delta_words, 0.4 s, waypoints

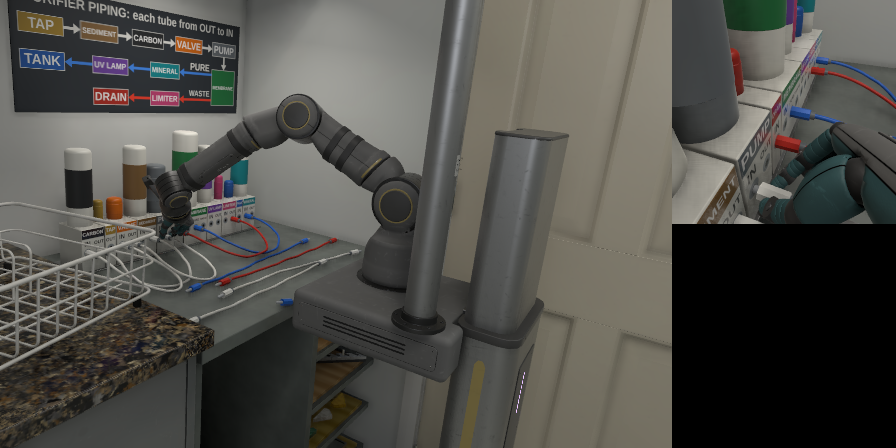R -381 394 1236, -59 76 28, 57 14 81, 3, tips 13 29 104, 13 50 106, 5 38 52. Base. Camera 447, 2 26 97, 100 -9 0

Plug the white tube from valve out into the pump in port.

R left 18 up 2 away 2 ccw 1 close 3t505531484i507467481m500500501 B500500500
